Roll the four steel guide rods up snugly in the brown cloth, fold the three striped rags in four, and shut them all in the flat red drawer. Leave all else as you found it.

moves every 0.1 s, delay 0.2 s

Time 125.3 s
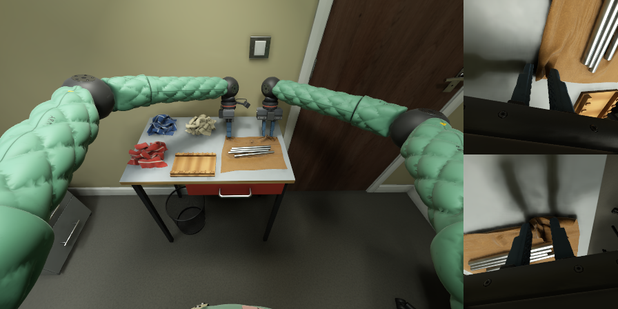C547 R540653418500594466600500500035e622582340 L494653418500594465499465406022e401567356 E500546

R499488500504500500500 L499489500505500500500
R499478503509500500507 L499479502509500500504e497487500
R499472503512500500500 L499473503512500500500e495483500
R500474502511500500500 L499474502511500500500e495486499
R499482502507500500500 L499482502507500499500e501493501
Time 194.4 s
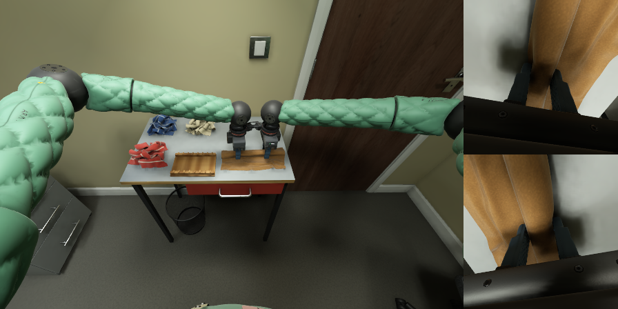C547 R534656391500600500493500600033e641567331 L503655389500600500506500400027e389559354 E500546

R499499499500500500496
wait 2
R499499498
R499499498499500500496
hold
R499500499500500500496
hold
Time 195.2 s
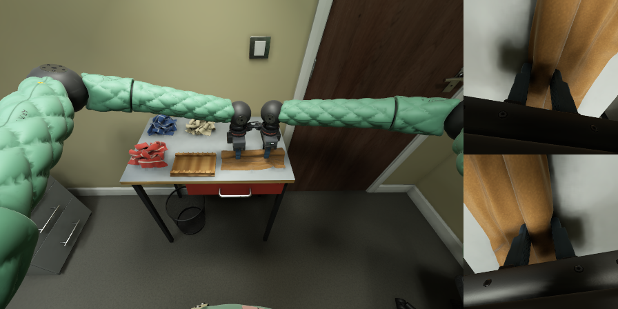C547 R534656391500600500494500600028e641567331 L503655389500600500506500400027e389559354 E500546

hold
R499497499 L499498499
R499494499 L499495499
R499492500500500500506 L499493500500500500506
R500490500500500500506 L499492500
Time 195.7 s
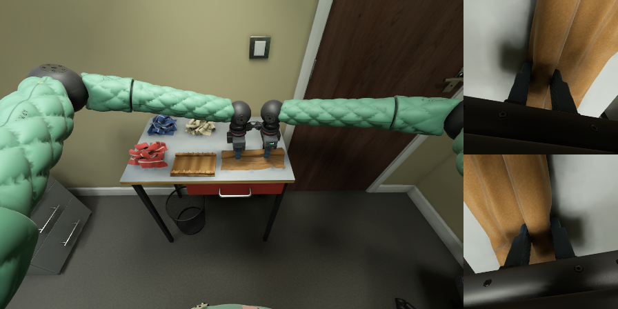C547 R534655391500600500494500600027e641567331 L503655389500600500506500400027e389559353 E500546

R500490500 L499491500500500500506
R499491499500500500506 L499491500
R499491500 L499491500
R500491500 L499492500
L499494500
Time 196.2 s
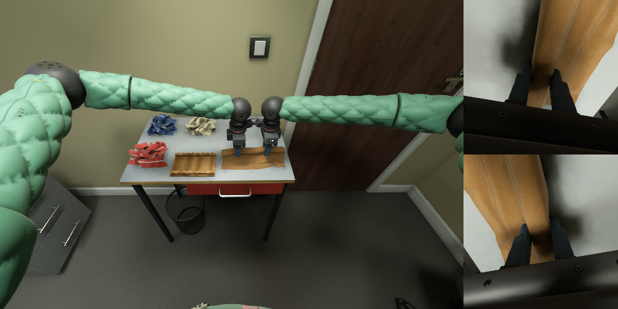C547 R534651391500600500494500600026e641565331 L503651389500600500506500400026e388557353 E500546

R499496499
hold
hold
hold
hold
hold
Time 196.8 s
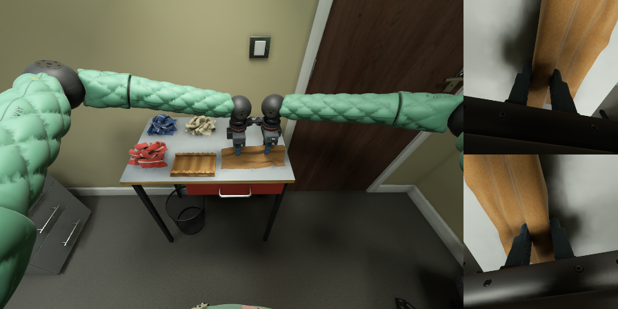C547 R534650391500600500494500600026e641565331 L503650389500600500506500400026e388557353 E500546

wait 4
R499491502496500499500 L500491502496500499500
R499484504492500499500 L500484504492500499500
R499481505491500499500 L499481505491500499500
R499482505491500499506e486494511 L499483505491500499496
R499486504490499499506 L500486504490500499500
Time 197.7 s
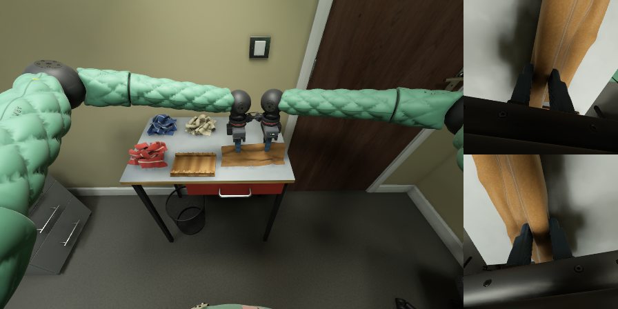C547 R534646393501600491494509599022e639563333 L503646391501600491506491401022e389556353 E500546

R499492502493500500500 L499493502493500500500
R499498500497500500496 L499498500497500500496
Le506503502
R499498499500500500496 L500498499500500500496
hold
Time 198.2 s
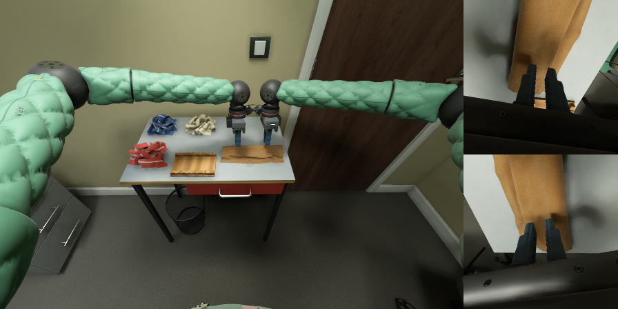C547 R534643394501598480493520598014e636562335 L503643392501598481506481402014e390557353 E500546

R499499499500500500497 L499499499500500500497
hold
R499498499500500500497 L499498499500500500497
hold
hold
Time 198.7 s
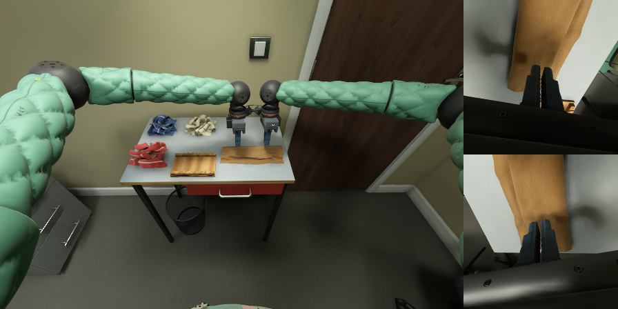C547 R534643394501598480494520598000e636562335 L503643393501598481506481402000e390557354 E500546

hold
hold
hold
R511504488506502500511 L486504490506502500510
R524509476511504500522 L473509480511503500520
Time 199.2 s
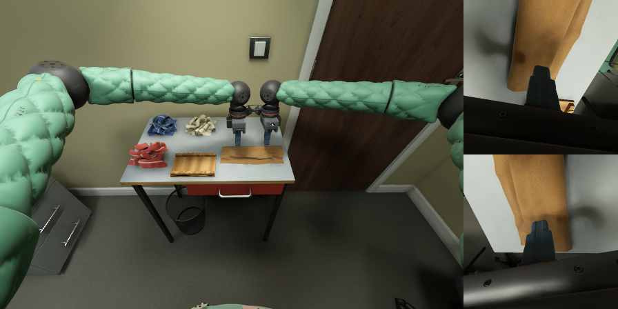C547 R534643394501598480494520598000e636562335 L503643393501598481506481402000e390557354 E500546

R531511469513505500500 L467510474513504500500
R526509472512504500500 L471509477512504500500
R517512482508503500500 L480512486508503500500e483502492
R506512494e503504497 L491514495
R501513501e494505505 L497513500
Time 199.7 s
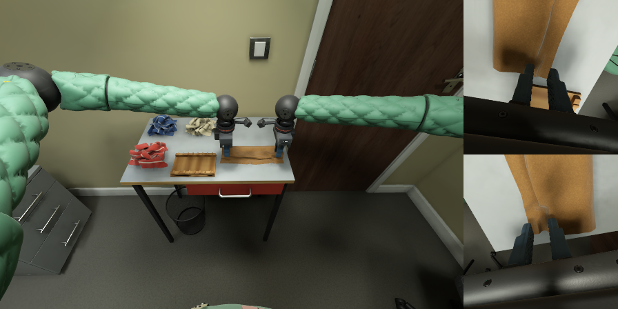C547 R547649383500600500501500600022e653564321 L490649384501600500500500400020e375556348 E500546

R500512501 L498513500
R500511498 L499511499
R500509497 L499509498
L499504498
R499501499
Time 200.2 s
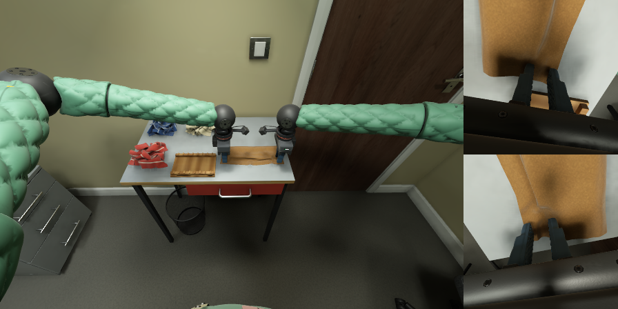C547 R548656382500600500501500600022e653566321 L490656383500600500499500400020e375559347 E500546

L499499499
R499499499
hold
L499499499
R499499499 L499500499
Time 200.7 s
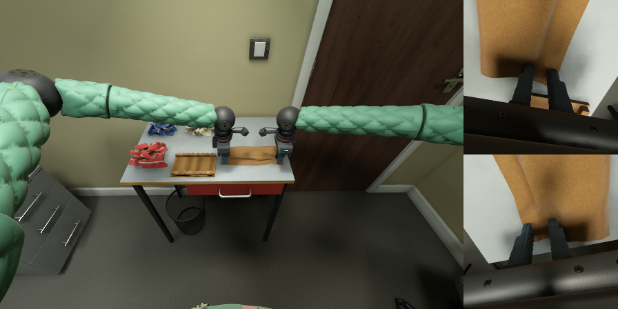C547 R548657383500600500501500600022e652567321 L489657383500600500499500400020e375560348 E500546

R499500499
R499501499
R499501499 L499501499
hold
hold
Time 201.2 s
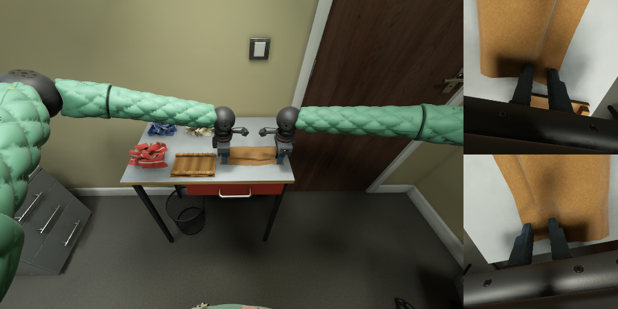C547 R548657383500600500501500600022e652567321 L489657383500600500499500400020e375560348 E500546

hold
R499501499500500500494 L499500499500500500495
R499501500 L499500500
R499500501500500500490 L499501500500500500490
L499501500
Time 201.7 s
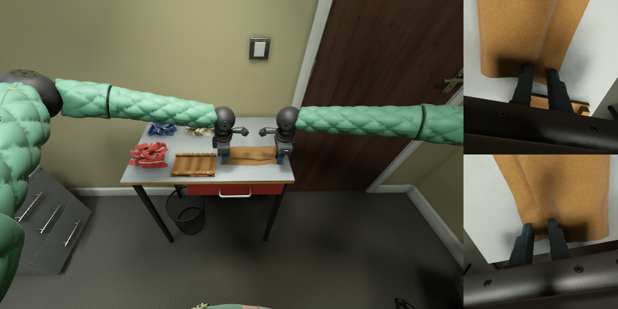C547 R548657383500600500501500600016e652567321 L489657384500600501499501400015e375560348 E500546

R500500501500500500495 L499500501499500500495
R500501503501500500495 L499500503499500500495
R499500503501500500495 L499500502
L499501501
hold
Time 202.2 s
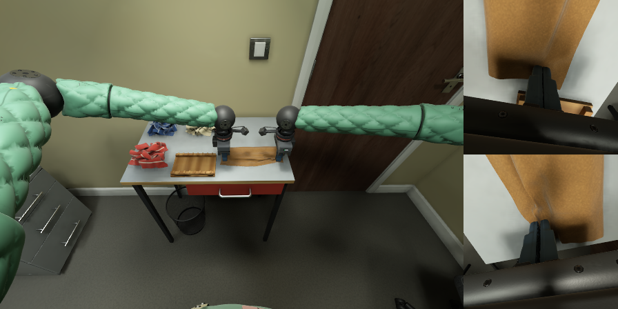C547 R548657384500600500501500600002e652567322 L489657385500600500499500400000e376560348 E500546

R500501499 L499500499
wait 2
L500494496500500500512
L500491493500499500522
L500494489
L499500488
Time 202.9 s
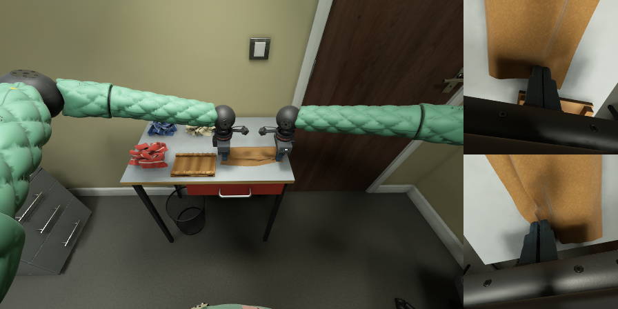C547 R548657384500600500501500600002e652567322 L490656384500600500499500400015e375559348 E500546

L499503492
L499503496
L500502498
L500502499
hold
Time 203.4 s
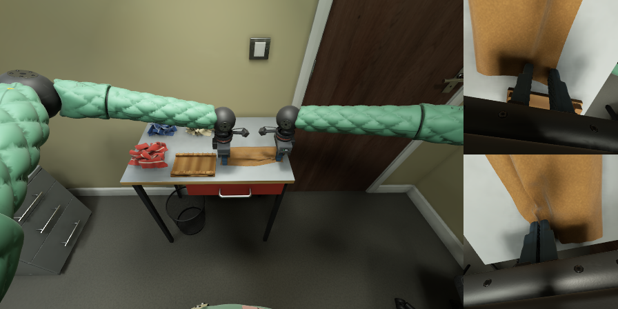C547 R548657384500600500501500600002e652567322 L490656381500600500500500400022e375560347 E500546

L499500499
hold
hold
hold
L499501499
hold
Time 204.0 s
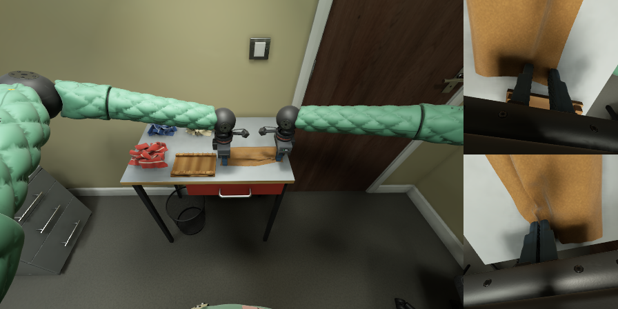C547 R548657384500600500501500600002e652567322 L490657381500600500500500400022e375560348 E500546

hold
hold
L499502499
L499502499500500500500
L499501499
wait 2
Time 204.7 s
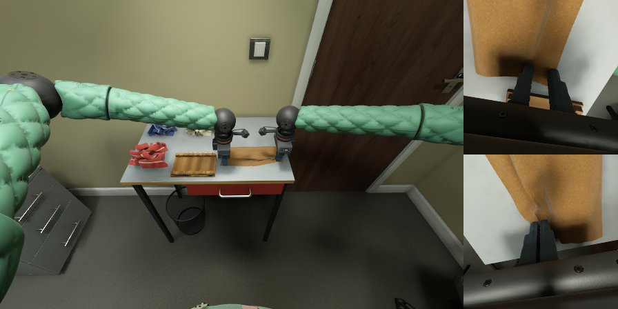C547 R548657385500600500501500600002e652567322 L490657381500600501500501400022e375560348 E500546

L499502499500500500494
L499501500
L499501501500500500490
hold
L499502501499500500494
L499501502499500500494
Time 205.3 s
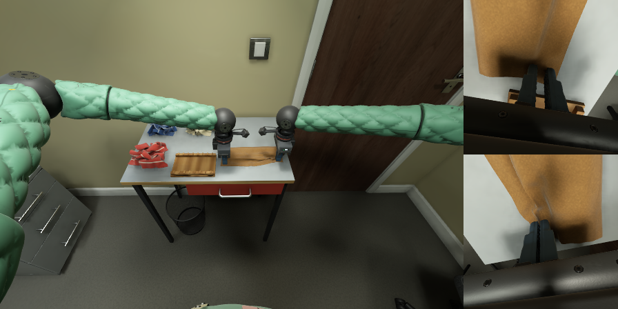C547 R548657385500600500501500600002e652567322 L490657382500600501500501400012e375560348 E500546

L499501502
hold
hold
hold
hold
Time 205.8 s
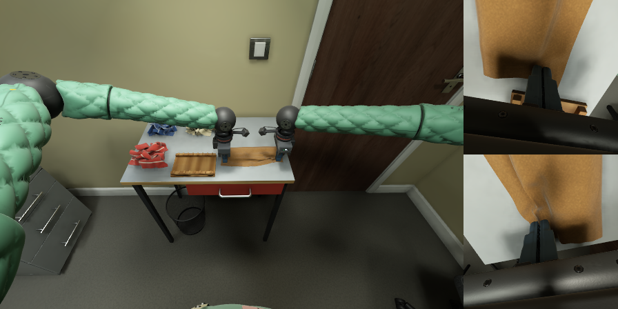C547 R548657385500600500501500600002e652567322 L490657383500600500500500400001e375561348 E500546

hold
L498494496500500500511
L497491494500501499525
L497494493501500499500
L498500493502500500500
L499503496
L500503498
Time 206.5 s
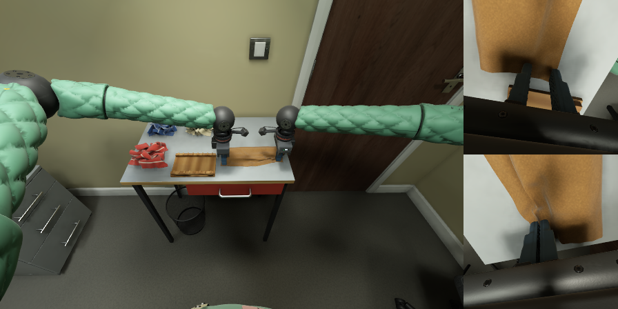C547 R548657384500600500501500600002e652567322 L489655380500600502500502400026e374560347 E500546

L500503499
L499502499
hold
hold
hold
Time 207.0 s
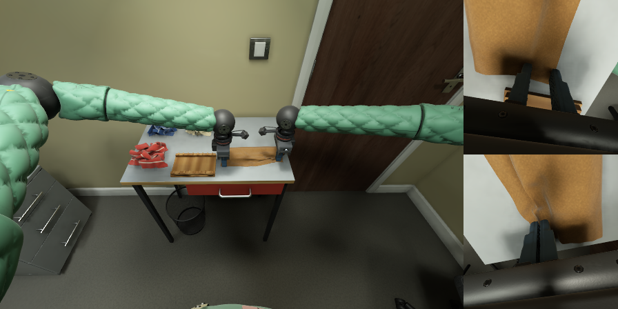C547 R548657384500600500501500600002e652567322 L489657380500600502499502400026e374561347 E500546

L499500499
L499501499
L499502499
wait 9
L499501499501500500500
hold
hold
hold
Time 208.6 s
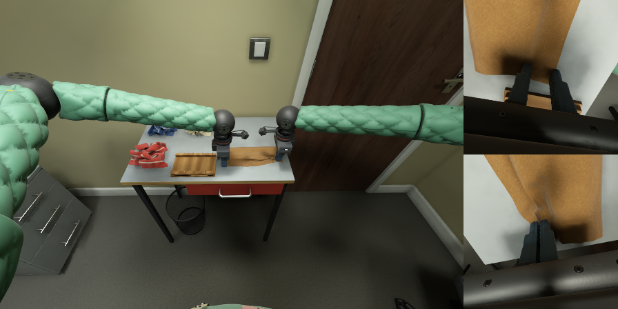C547 R548657385500600500501500600002e652567322 L489657380500600503499503400026e374561347 E500546

L499502499
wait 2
L499501499500500500494
L499501500
L499502501500500500490
hold
L499501500500500500495
L499502501
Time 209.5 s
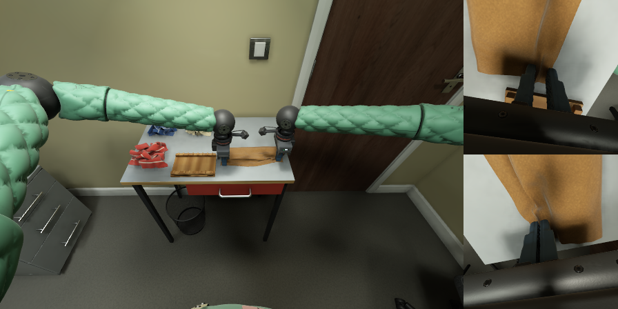C547 R548657385500600500501500600002e652567322 L489657380500600503499503400016e374561347 E500546

L499502501500500500494
L499501502500500500495
L499502502500500500495
hold
L499501500
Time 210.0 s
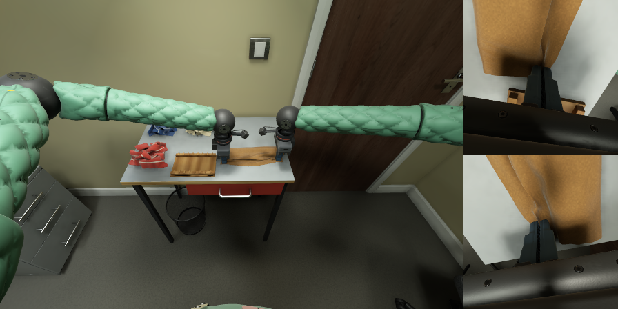C547 R548657385500600500501500600002e652567322 L489657382500600503499503400002e374561347 E500546

hold
L499502499
hold
hold
hold
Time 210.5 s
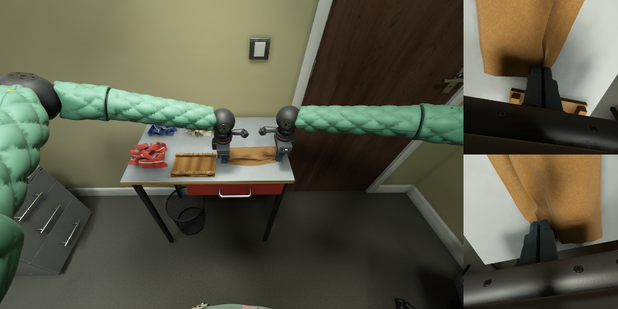C547 R548657385500600500501500600002e652567322 L489657382500600503499503400002e374561347 E500546

hold
R499494500 L500494500499500500500
R499486501 L500487501498500500500
R499481502 L500482502498500499500
R498479501499500499500 L500480502498499499500
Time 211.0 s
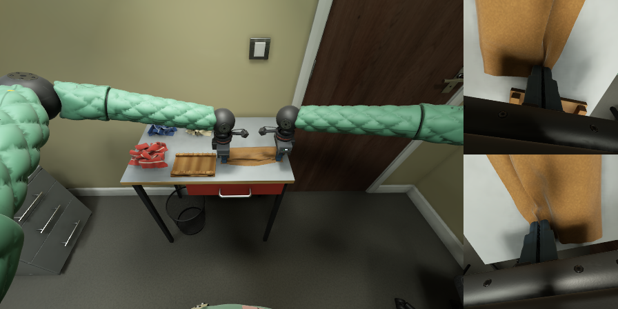C547 R547656385500600500501500600002e652566321 L489656382500600502499502400002e374560347 E500546

R498478504497499499500 L499477507497499500500
R498476509496499500500 L499475513495500500500
R499476511496500500500 L499476517495500500500e509491505
R500477512495501500500e489491511 L500477517495500500500
R500479516495500500500 L500479519496500500500
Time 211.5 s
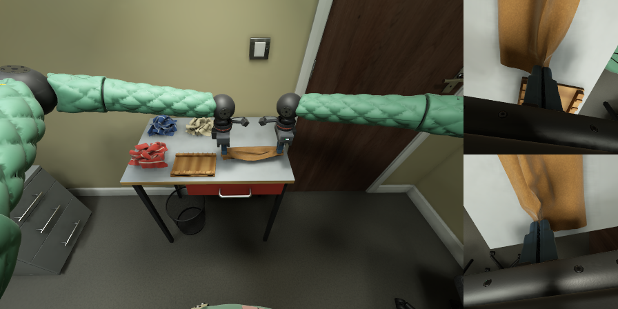C547 R547645388500600496500504600002e651562323 L489645387501600496500496400002e375555348 E500546

R499481521496500500500 L499482522496500500500
R498484523496500500500 L498485523496500500500
R499486524496500499500 L498486524496500500500
R499494525495500499500 L499493525495500500500
R499502526496500500500e476504519 L500502526495500500500
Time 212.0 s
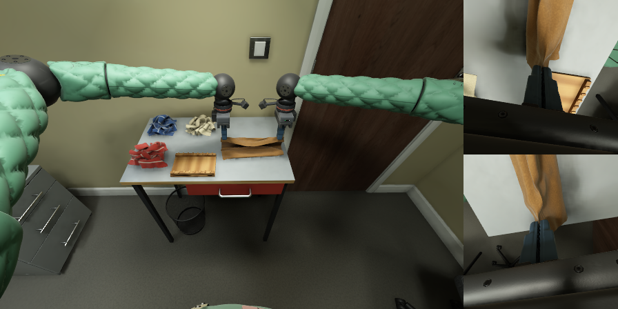C547 R547635398500599487500513599002e645558329 L489635398500599487500487401002e379552349 E500546

R499506528496500500500 L499507528496500500500
R499506527496500500500 L499507527496500500500e527511511
R499512524496500500500 L499512524496500500500
R499517521497500500500 L500517521497500500500
R499520518497500499500 L499521519498500500500
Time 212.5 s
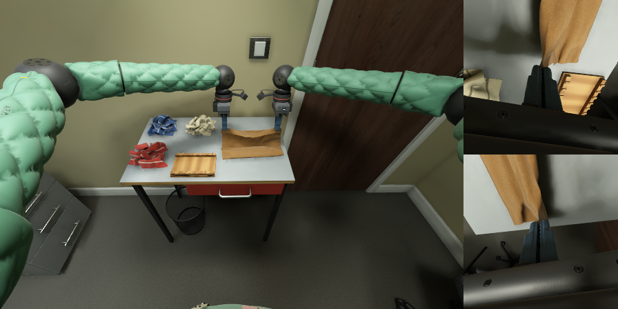C547 R547638413500598479500521598002e634560336 L489638413500598478500478402002e389557353 E500546

R499519518497500499500 L499519517498500500500
R500518513 L498518512
R499517508 L499517508
R500515505 L500516505500500500500e519514505
R499514504e484511508 L499514504
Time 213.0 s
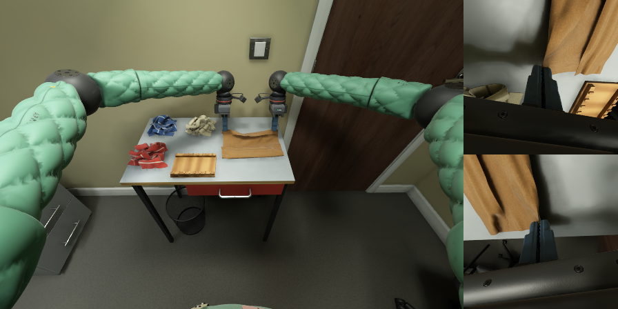C547 R547649422501596473500527596002e626567341 L489649422500597474500474403002e396565355 E500546

R499508503 L499508503
hold
R499499499
hold
hold
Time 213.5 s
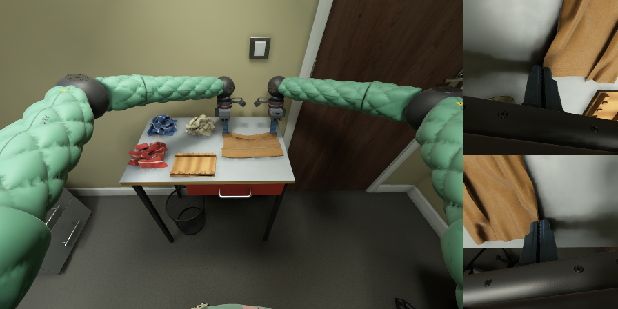C547 R547654424501597474500526597002e624568342 L489654424500596474500474404002e398566355 E500546

hold
hold
hold
hold
hold
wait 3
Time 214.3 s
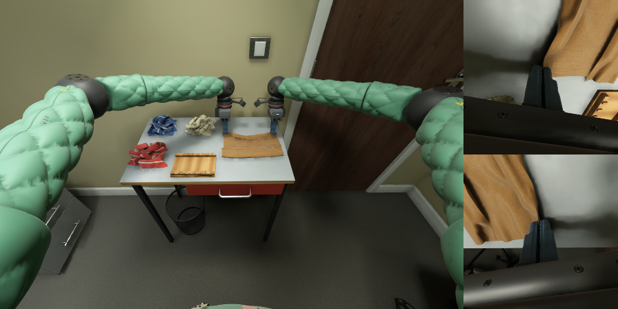C547 R547654424501597474500526597002e624568342 L489654424500596474500474404002e398566355 E500546

hold
hold
hold
hold
hold
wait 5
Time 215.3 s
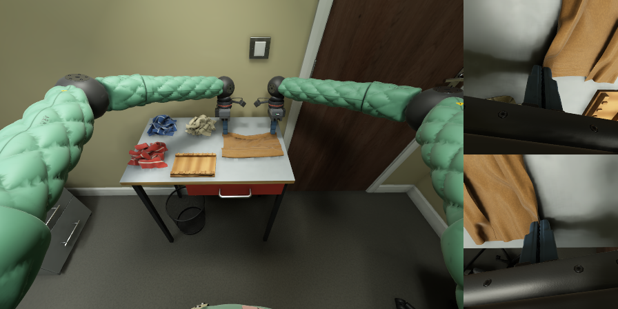C547 R547654424501597474500526597002e624568342 L489654424500596474500474404002e398566355 E500546

hold
hold
hold
hold
hold
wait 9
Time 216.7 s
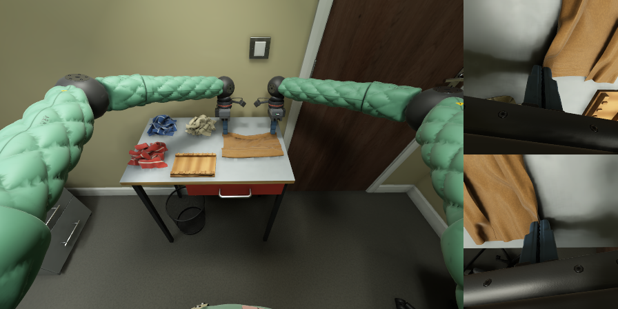C547 R547654424501597474500526597002e624568342 L489654424500596474500474404002e398566355 E500546

hold
hold
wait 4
R500498499500500501512 L499498499500501500512
R500497499501500501515 L500496499501501500515
R500491499502501500500 L500490500502500500500
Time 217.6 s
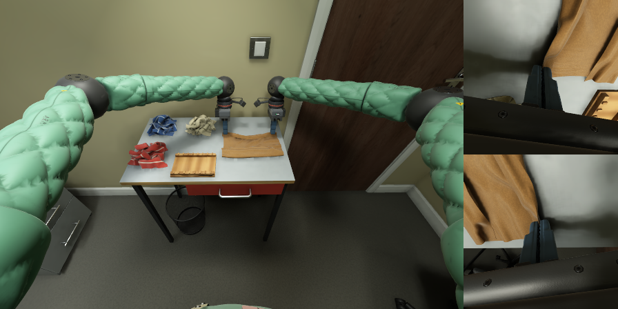C547 R547654424500597474500526597002e625568342 L489654424500596474500474404002e398566355 E500546

R499483499503500500512 L499483500503500500503
R498479500503500500500 L499480500504500500500
R499481497504500500504 L499482497504500500504
R501490482506500500500 L498490483506500500500
R503497466508500500504e524498484 L498496469508500500504e480495494
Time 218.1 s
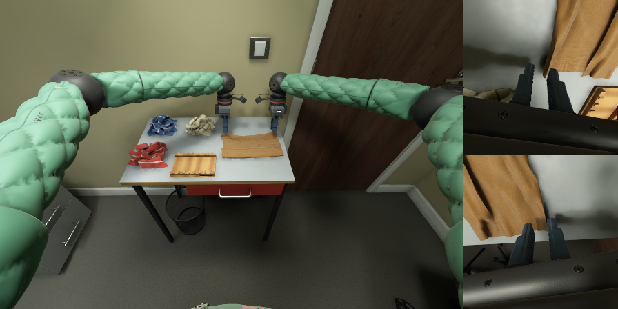C547 R547648424500598478500522598024e628565340 L490647424500598479499478402024e395562355 E500546

R503499457509500500500e528498481 L498500461509500500500e477495491
R503499456509500500504e527500480 L498500460509500499504e480497492
R503501455509500500500e526502479 L498501461509500499500
R502501459508500500500e521502482 L498501464508500500500
R501500475505500500500 L499500477505500500500
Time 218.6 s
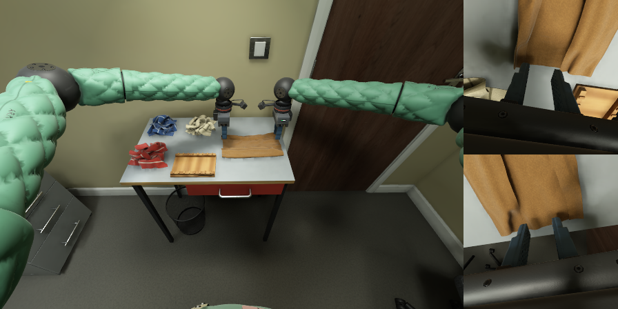C547 R549647406500600494500506600032e645562328 L489647408500600494499494400032e381556350 E500546

R500500490
L499500499
hold
hold
hold
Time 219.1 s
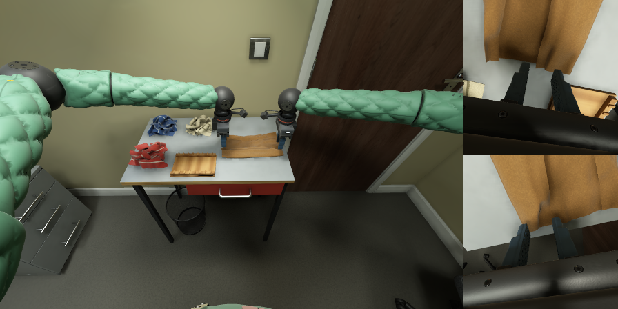C547 R550648397500600500500500600032e649562324 L489647400500600500499500400032e378556349 E500546

hold
hold
R499498499 L499498499
hold
hold
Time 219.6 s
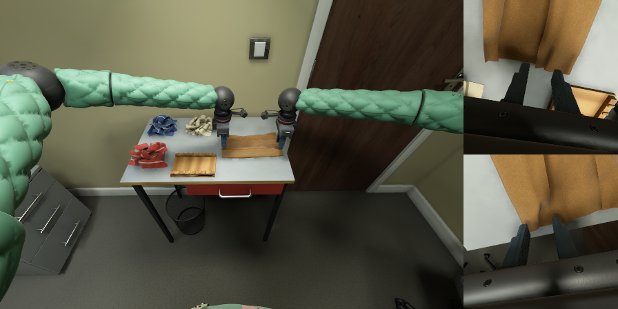C547 R550647397500600500500500600032e649562324 L489647400500600500499500400032e378556349 E500546

hold
R500504499 L499504498
R500510499 L499511498500500500503
R500513499 L498514498
R500513499 L498513498
R500513498 L498513497
R500512498 L498512497
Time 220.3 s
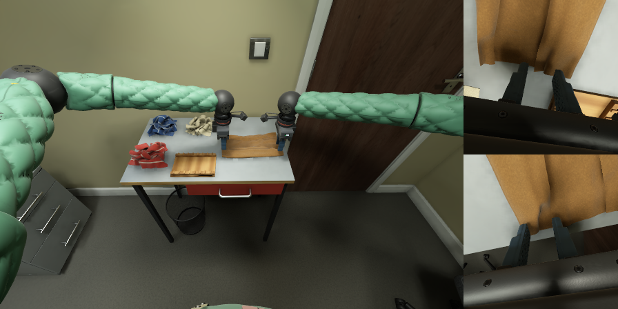C547 R550652397500600500500500600032e649565324 L488652400500600500499500400035e378559349 E500546

R499506499 L498507498
R499501499 L499502499
hold
R500498499500500500490 L500498499500500500465
R499498499500500500490
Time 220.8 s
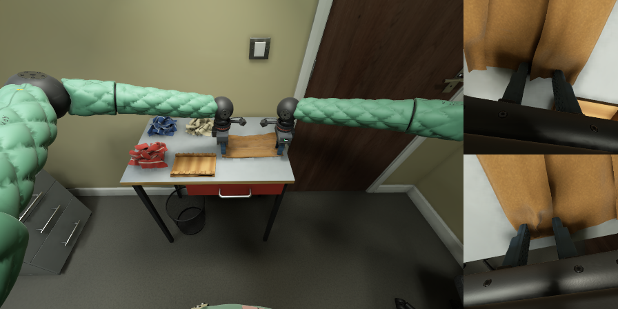C547 R550657397500600500500500600032e649567324 L488657399500600500499500400035e378561349 E500546

R499498499500500500490
R499499499500500500490
R499498499500500499490
R499498499500500499490
R499498500500500500493
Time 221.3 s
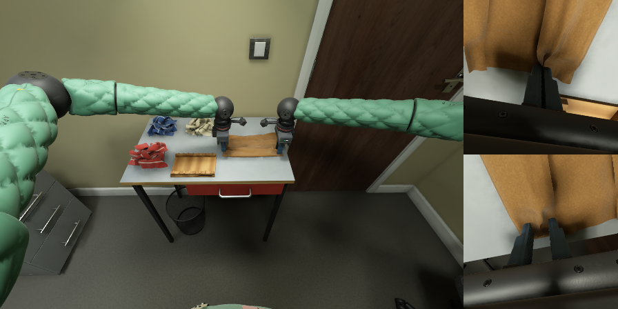C547 R550657397500600500500500600014e649567324 L488657399500600500499500400002e378561349 E500546

R500499499500500500494
hold
hold
hold
hold
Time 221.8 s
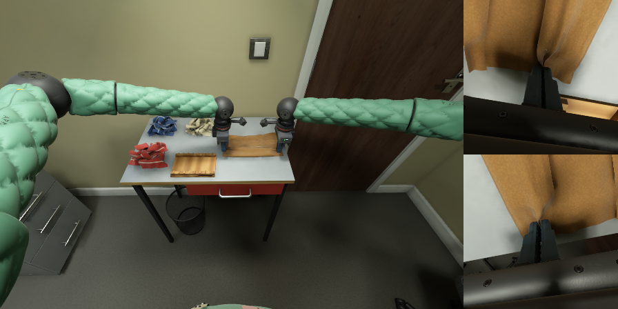C547 R550656397500600500500500600004e649567325 L488657399500600500499500400002e378561349 E500546

hold
hold
hold
hold
hold
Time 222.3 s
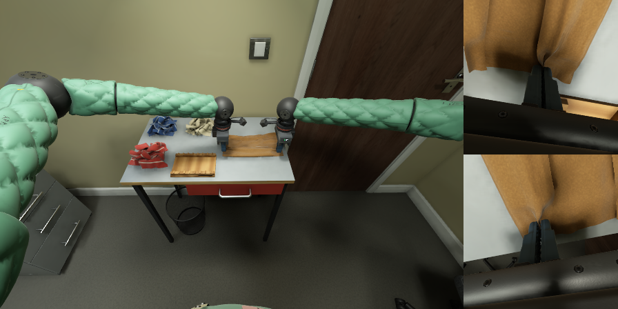C547 R550656397500600500500500600004e649567325 L488657399500600500499500400002e379561349 E500546

hold
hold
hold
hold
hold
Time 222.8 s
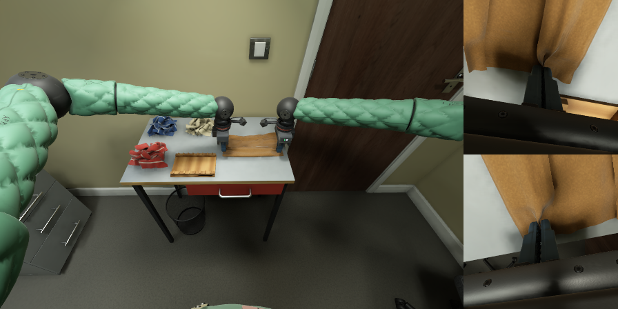C547 R550656397500600500500500600004e649567325 L488657399500600500499500400002e379561349 E500546

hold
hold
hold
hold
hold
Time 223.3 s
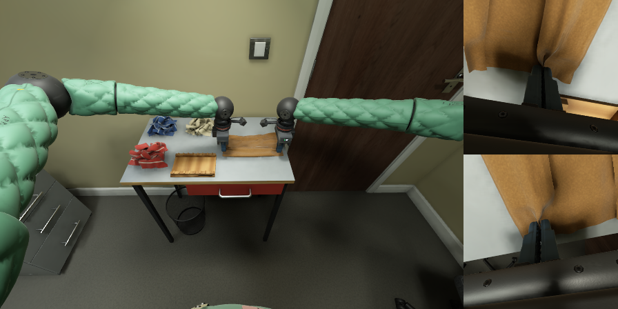C547 R550656397500600500500500600004e649567325 L488657399500600500499500400002e379561349 E500546

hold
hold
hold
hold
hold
